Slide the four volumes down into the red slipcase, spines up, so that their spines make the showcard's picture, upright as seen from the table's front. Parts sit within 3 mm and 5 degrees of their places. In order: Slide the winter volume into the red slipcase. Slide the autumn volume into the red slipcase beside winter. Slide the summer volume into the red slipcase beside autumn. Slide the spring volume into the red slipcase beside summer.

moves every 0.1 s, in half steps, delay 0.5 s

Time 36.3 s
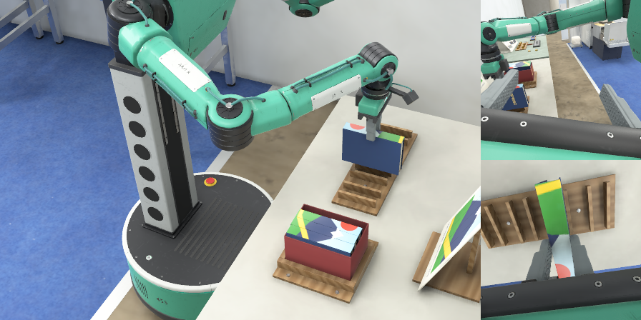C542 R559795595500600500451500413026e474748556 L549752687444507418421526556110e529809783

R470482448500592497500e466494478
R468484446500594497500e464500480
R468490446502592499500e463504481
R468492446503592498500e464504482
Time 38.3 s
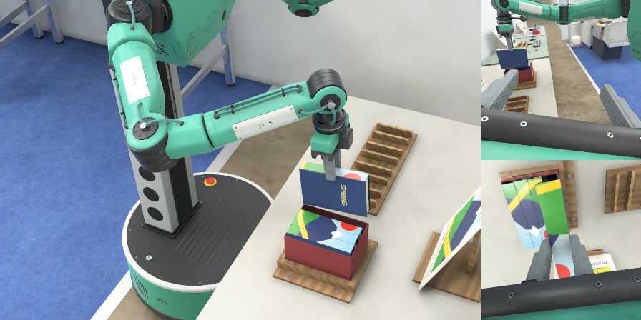C542 R529779537506600496545500589026e435747538 L548752687444507418421526556110e529809783

R501512502
R502524503
R499520498
R495508494
R495506496
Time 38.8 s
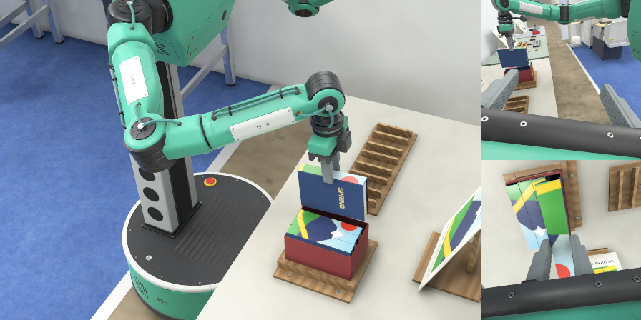C542 R529779537506600496546501589026e435747538 L548752687444507418421526556110e529809783

R496508501
R492508503
R491508505
R494516502500500503500
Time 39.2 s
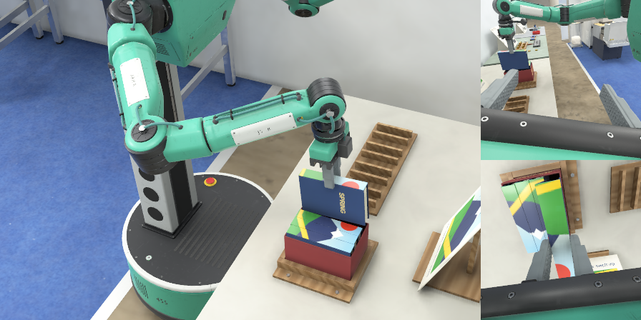C542 R529783537506600496546501589026e434749538 L549753687444507418421526556110e529809783

R500528500502500506500
R506546498503500508500
R508560497505500509500
R506562498
